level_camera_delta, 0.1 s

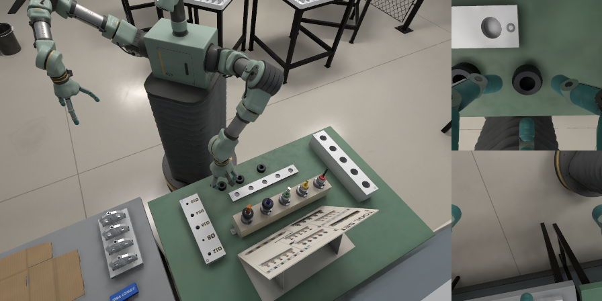R -625 806 819, 0 100 0, 95 0 -32, 142, tips 0 -82 147, 71 41 147, -71 41 147. L -10 988 570, 0 100 0, -57 0 -82, 59, tips 0 37 147, 33 -19 147, -32 -18 147. Base. Camera 1044, 1 80 59, 100 -1 0

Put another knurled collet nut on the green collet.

R501501500500500500500 L500501500500500500497t500498500i498501500m502501500 B500500500
